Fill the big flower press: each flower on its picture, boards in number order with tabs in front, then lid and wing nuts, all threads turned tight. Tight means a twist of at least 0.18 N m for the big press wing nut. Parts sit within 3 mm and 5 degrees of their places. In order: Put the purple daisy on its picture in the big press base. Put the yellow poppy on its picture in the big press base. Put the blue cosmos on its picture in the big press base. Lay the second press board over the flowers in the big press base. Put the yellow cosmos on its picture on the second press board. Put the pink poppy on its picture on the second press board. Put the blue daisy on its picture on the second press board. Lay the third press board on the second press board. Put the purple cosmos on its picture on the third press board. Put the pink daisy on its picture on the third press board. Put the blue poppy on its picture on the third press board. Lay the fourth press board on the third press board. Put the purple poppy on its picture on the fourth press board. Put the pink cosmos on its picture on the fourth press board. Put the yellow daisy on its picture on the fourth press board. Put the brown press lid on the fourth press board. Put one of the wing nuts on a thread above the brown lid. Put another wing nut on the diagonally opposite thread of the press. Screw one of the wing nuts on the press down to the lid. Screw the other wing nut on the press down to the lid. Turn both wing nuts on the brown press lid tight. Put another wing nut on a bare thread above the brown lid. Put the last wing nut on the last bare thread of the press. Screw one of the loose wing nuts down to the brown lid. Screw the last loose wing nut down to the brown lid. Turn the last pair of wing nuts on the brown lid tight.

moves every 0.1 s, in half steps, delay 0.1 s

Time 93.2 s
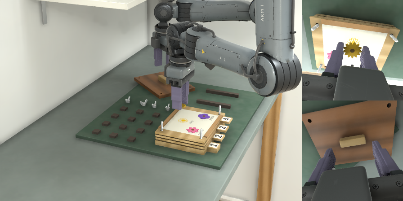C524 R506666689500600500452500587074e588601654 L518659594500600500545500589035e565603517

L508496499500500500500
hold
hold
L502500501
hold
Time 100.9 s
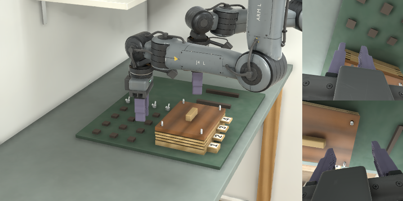C524 R531655620500600500493500600068e620603645 L490664588500600499539501592028e557604529

R519514601501440498467 L535514588501596498500
R520514602502440501500 L535514588501594498500
R521512601502442501500 L533514587500594500500
R523512602501442498500 L532514588502596501500
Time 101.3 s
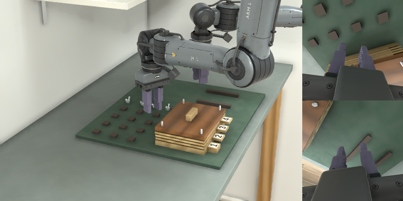C524 R536658643500600500450500586028e627602638 L498668608500600499591500541028e550604538

R521512601500440500500 L532512588501594498500
R521514595502442501500 L532512586501592498500
R519512588503450500500 L531512580501584498500
R512506566501462498500 L523510559500554500500
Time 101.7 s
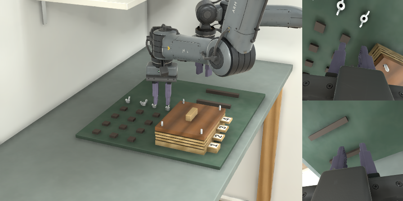C524 R540660662500600499420500560028e625602632 L504670625500600500598500478028e543602547

R507504541500476500500 L514506539500524500500
R506504521500486500500 L509504521
R504502514500492500500 L507502514
hold
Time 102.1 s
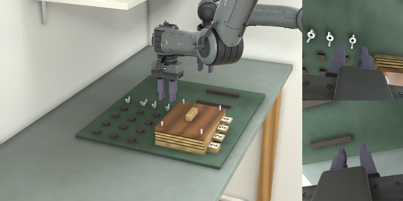C524 R543661673500600499409500542028e620602631 L508672635500600499588500453028e538599555

hold
hold
hold
L500518500500496500500
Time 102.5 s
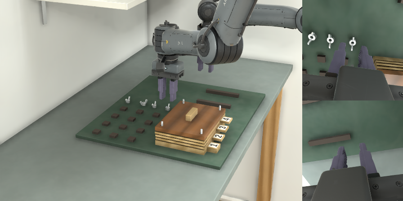C524 R543661674500600499409500541028e620602631 L508672636500600500589500454028e538599555

L498536499500492500500
L498540499500492500500
L500532500502494501500
L502520501
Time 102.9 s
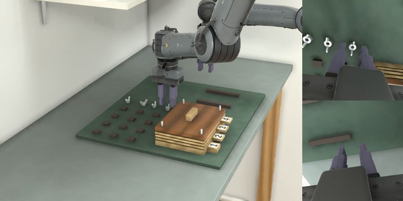C524 R543661674500600500409500541028e620602631 L508679636500600499591500458028e536598556

L501510498
L500504500
hold
hold
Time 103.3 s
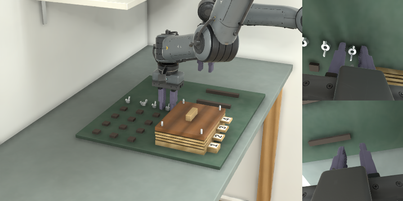C524 R543661674500600500409500541028e620602631 L508681636500600500591501459028e536598556

L500500500500500500481
hold
hold
hold
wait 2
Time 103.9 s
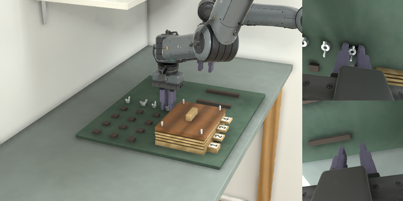C524 R543661674500600500409500541028e620602631 L508681636500600500591501459014e536598556

hold
hold
L499470489
R494502498 L498444472500496500500
R469506484500502500500 L496440444498486499500
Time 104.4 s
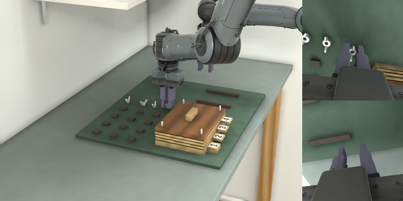C524 R542662673500600499409500541028e620603631 L508675633499600500592501460014e539599552

R440512469502506501500 L493444423498476499500
R418516458502514501500 L489452409500472500500
R407518451500524500500 L489458406500472500500
R403516450500530500500 L490464404498474499500
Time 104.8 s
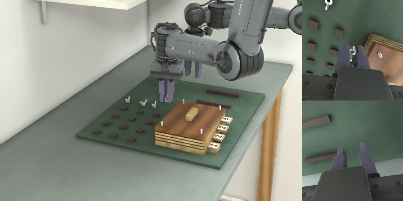C524 R528664666500600500413500548028e615604638 L506665617500600501597500476014e548603542

R403516450500530500500 L490468404498474499500
R404518452500530500500 L492472403497472500500
R403518450499530502500 L492474403499472502500
R407516451499528502500 L491476410500474500500
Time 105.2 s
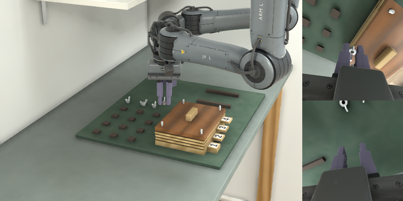C524 R507669655501600500426500568028e598604645 L504658596500600500600500496014e563604532

R415514455500526500500 L494480418498478499500
R435510468502518501500 L494484442499486502500e535494499
R459506480500508503500 L496490465e521496503
R479506490499504502500 L499496480e511498502
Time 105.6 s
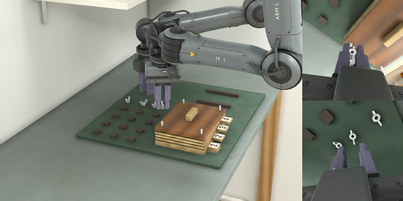C524 R489672646500600500439500579028e578599645 L503654579499600500600501510014e575602529

R488502495 L499498489e504498501
R493500496 Le502500501
hold
L500500500
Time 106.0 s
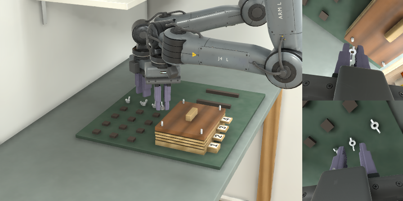C524 R488672646500600500439500580028e576598645 L503654578499600500600501510014e576602529

hold
R502504501
R502520501500494500500
R502536501500490500500
R500538500500492500500
